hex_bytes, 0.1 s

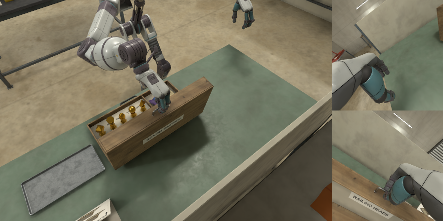R -46 726 583, 6 99 -9, 60 -11 -80, 1, tips 22 47 153, 29 69 154, 6 69 154. L 420 755 1240, -1 100 0, -59 0 81, 60, tips 21 -18 153, 30 -98 155, 6 -99 155. Base. Camera 1056, -3 79 61, 100 4 0

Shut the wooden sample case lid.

7F97FE7ED800800800FFF8008008008008008008008008008008008008008008007ED800800800800800800800800800800800800
